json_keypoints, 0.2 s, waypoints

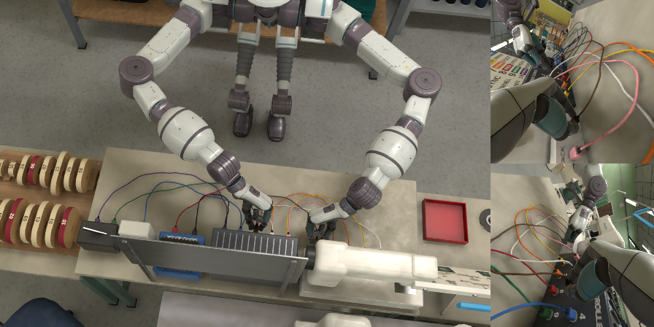R 936 62 125, 56 3 -83, 8 99 10, 2, tips 20 42 154, 24 73 156, 8 56 79. L 935 278 53, 58 -2 -81, -9 99 -9, 2, tips 20 -42 153, 25 -73 155, 9 -56 79. Base. Camera 1466 73 1757, -42 -4 -91, -13 99 1
{"right": {"points": [868.0, 58.5, 224.6, 934.7, 51.7, 124.4, 936.5, 73.2, 126.5], "thumb": [20.3, 42.5, 153.5], "index": [24.3, 73.3, 155.7], "middle": [8.5, 55.9, 78.5]}, "left": {"points": [865.4, 280.6, 150.2, 934.1, 288.9, 51.5, 936.1, 266.8, 53.5], "thumb": [20.2, -41.5, 153.1], "index": [24.8, -72.6, 154.9], "middle": [9.1, -55.9, 78.6]}, "base": [0.0, 0.0, 0.000]}

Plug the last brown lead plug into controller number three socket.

{"right": {"points": [867.3, 58.4, 224.5, 934.5, 52.5, 124.7, 936.1, 72.3, 126.7], "thumb": [23.1, 54.0, 150.4], "index": [25.9, 62.0, 152.4], "middle": [8.4, 55.9, 79.3]}, "left": {"points": [865.6, 280.7, 149.5, 934.4, 288.0, 51.0, 936.2, 268.2, 52.8], "thumb": [21.0, -50.1, 150.3], "index": [26.0, -63.7, 152.1], "middle": [9.1, -56.1, 79.2]}}
